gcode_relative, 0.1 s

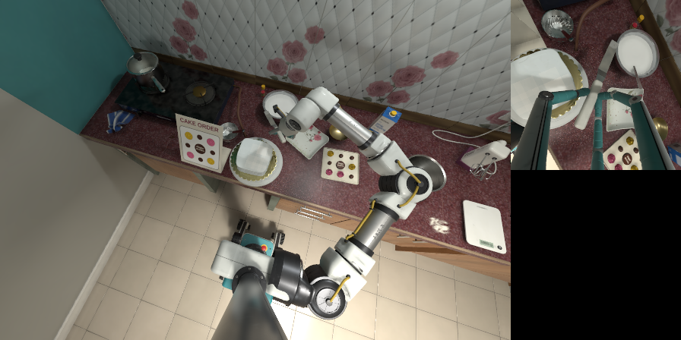R 599 54 221, 34 22 -91, 57 -82 2, 11, tips 0 -20 199, 4 7 199, -2 7 198. Base. Camera 115 11 958, 34 12 -93, 32 -95 0

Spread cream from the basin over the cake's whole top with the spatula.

G91 G1 X18.6 Y7.3 Z-5.0 A-0.3 B0.7 C-3.9 S73.6
